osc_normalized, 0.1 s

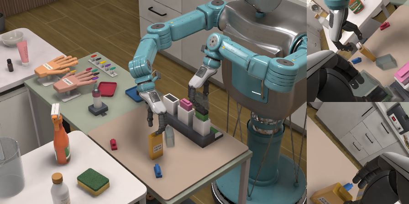R 653 2 149, 16 -1 -99, 7 100 0, 37, tips 15 21 125, 21 73 125, 4 73 126. L 465 37 200, -10 6 -99, -99 0 10, 26, tips 14 -26 124, 21 -67 125, 4 -67 125. Base. Camera 1556 1146 1279, -51 -64 -57, -77 63 -3

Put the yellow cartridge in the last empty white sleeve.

[0.000, 0.000, 0.000, 0.000, 0.000, 0.000, 0.23, 0.000, 0.000, 0.000, 0.000, 0.000, 0.000, 0.000, 0.000, 0.000, -0.006, 0.003, -0.011, 0.000, 0.000, 0.000, 0.76, 0.000, 0.000, 0.000, 0.000, 0.000, 0.000, 0.000, 0.000, 0.000, 0.000, 0.000, 0.000]
